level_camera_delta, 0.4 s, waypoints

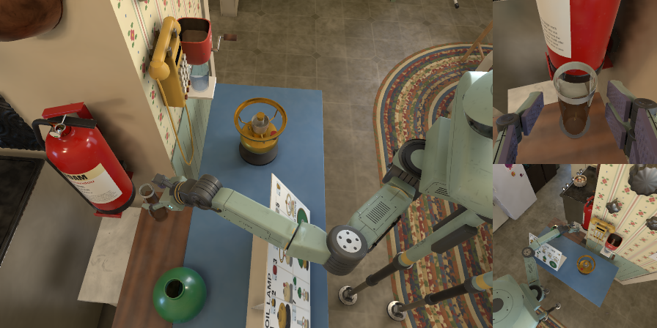R -276 962 437, -72 64 26, 34 0 94, 69. Base. Camera 1153, 0 87 49, 100 0 0

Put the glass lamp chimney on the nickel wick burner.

R477519509500500500500 B500500500
